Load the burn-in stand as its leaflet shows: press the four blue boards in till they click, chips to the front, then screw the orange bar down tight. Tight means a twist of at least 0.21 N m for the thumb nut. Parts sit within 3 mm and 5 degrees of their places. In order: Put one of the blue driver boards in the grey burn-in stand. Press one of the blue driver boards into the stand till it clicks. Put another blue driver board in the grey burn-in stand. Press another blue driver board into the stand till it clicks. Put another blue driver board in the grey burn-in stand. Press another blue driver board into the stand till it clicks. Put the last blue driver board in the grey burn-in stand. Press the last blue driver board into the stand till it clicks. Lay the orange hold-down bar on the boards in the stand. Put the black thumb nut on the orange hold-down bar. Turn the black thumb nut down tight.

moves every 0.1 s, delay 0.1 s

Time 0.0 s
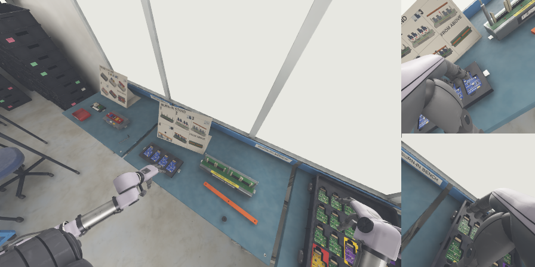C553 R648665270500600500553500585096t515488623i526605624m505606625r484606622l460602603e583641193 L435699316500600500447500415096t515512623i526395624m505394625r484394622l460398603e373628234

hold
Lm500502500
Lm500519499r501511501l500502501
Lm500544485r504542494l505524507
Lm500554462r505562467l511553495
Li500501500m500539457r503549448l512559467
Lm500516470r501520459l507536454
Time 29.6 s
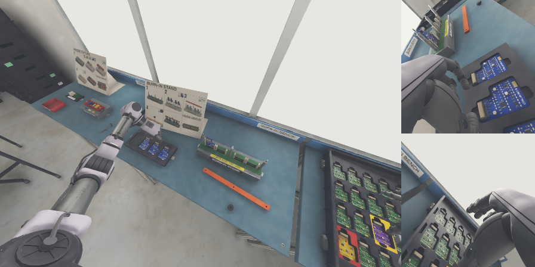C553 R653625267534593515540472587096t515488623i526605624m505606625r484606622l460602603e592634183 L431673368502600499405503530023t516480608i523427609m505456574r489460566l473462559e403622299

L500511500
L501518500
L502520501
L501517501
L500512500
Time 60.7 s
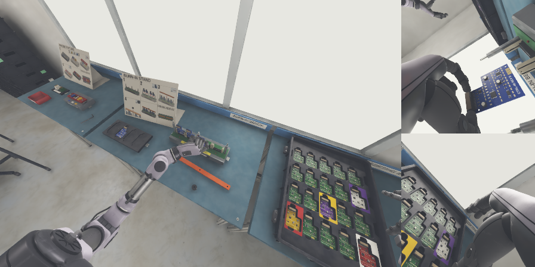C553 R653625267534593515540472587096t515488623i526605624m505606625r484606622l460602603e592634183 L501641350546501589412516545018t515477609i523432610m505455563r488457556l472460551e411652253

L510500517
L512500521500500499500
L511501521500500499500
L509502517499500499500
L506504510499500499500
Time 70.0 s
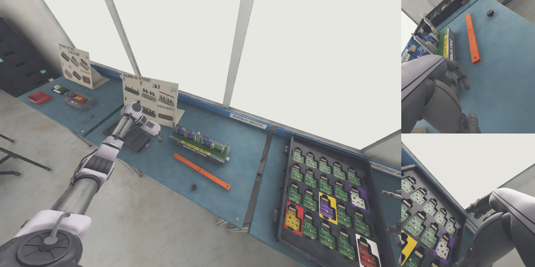C553 R653624267534593515540472587096t515488623i526605624m505606625r484606622l460602603e592634184 L431673368502600499404502529023t515481609i523427610m505457574r489460566l473463560e403622299

B497542500
B495552499
B495560499
B495566499
B495568500
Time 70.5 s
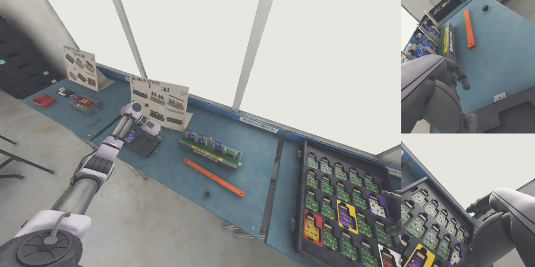C553 R653624267534593515540472587096t515488623i526605624m505606625r484606622l460602603e592634184 L432674367502600499404502529023t515481609i523427610m505457574r489460566l473463560e403622299

B494568500
B494567500
B495562499
B496553500
B496545500
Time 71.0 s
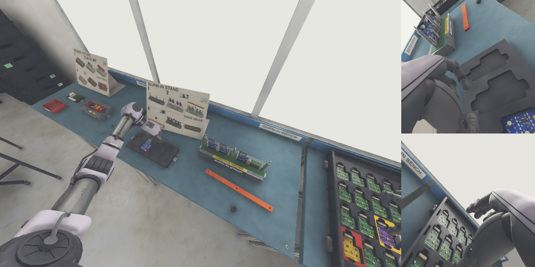C553 R653625267533593515540472587096t515488623i526605624m505606625r484606622l460602603e593634183 L431673368502600499404502529023t515481609i523427610m505457574r489460566l473463560e404622299

B497534500
B498522499
B500509500
hold
hold
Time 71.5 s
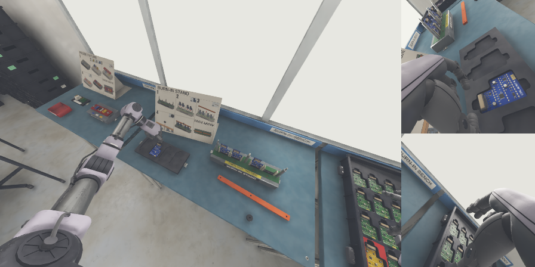C553 R653625267533593515540472587096t515488623i526605624m505606625r484606622l460602603e592634183 L431673368502600499404502529023t515481609i523427610m505457574r489460566l473463560e403622299

hold
hold
hold
hold
L501505499
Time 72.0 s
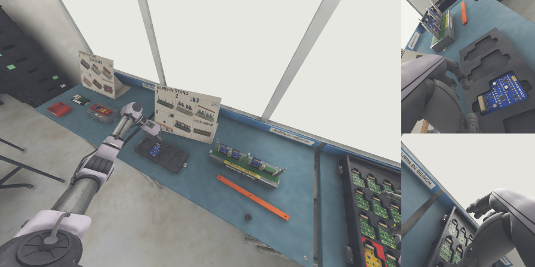C553 R653624267534593515540472587096t515488623i526605624m505606625r484606622l460602603e592634183 L431673368502600499404502529023t515481609i523427610m505457574r489460566l473463560e403622299

L503511497
L505517495
L505519495
L504517497500501500500
L502512498
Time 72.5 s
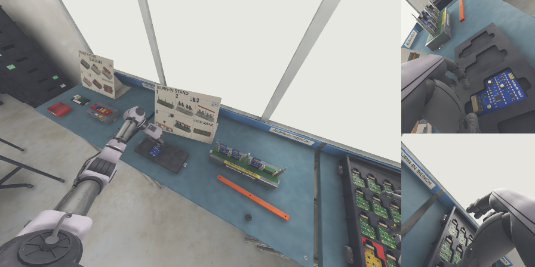C553 R653624267534593515540472587096t515488623i526605624m505606625r484606622l460602603e592634183 L433680366502600499404502530023t515481609i523427610m505457574r489460566l473463560e405624298

L501508499
L500506500
hold
hold
hold
Lt500497500i500504500
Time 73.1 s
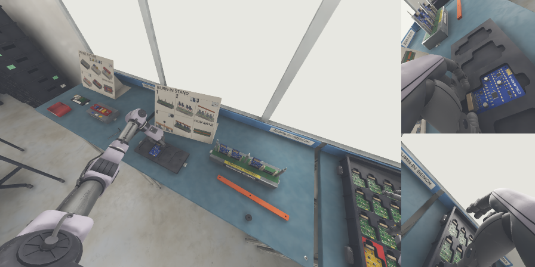C553 R653625267534593515540472587096t515488623i526605624m505606625r484606622l460602603e592634183 L434683366502600499405502530023t516480608i523427610m505457574r489460566l473463560e407626298

Lt499496500i499505500
Li500505500
Lt500497500i500505500
Li500504500
Lt500498501
